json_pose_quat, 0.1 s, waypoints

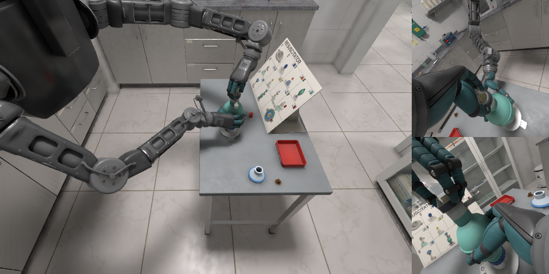R 580 210 117, 31 86 -40, 94 -34 0, 86, tips 15 -6 124, 21 98 127, 4 93 126, -13 92 122. L 579 212 229, 1 -1 -100, 39 92 -1, 37, tips 19 -19 124, 23 -72 125, 6 -72 125, -10 -43 56. Base. Camera 587 -448 748, -12 61 -78, 98 20 0
{"right": {"position": [0.580, 0.210, 0.117], "rotation": [0.313, -0.684, -0.484, -0.447], "gripper": 0.086, "thumb": [0.015, -0.006, 0.124], "index": [0.021, 0.098, 0.127], "middle": [0.004, 0.093, 0.126], "ring": [-0.013, 0.092, 0.122]}, "left": {"position": [0.579, 0.212, 0.229], "rotation": [0.005, 0.200, 0.980, -0.007], "gripper": 0.037, "thumb": [0.019, -0.019, 0.124], "index": [0.023, -0.072, 0.125], "middle": [0.006, -0.072, 0.125], "ring": [-0.010, -0.043, 0.056]}, "base": [0.000, 0.000, 0.000]}

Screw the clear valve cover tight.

{"right": {"rotation": [0.313, -0.689, -0.481, -0.443], "gripper": 0.071, "thumb": [0.014, 0.017, 0.126], "index": [0.020, 0.091, 0.128], "middle": [0.004, 0.084, 0.125], "ring": [-0.012, 0.088, 0.123]}, "left": {"position": [0.577, 0.211, 0.228], "rotation": [0.000, 0.302, 0.953, -0.003], "gripper": 0.022, "thumb": [0.014, -0.041, 0.119], "index": [0.022, -0.061, 0.123], "middle": [0.006, -0.062, 0.122]}}
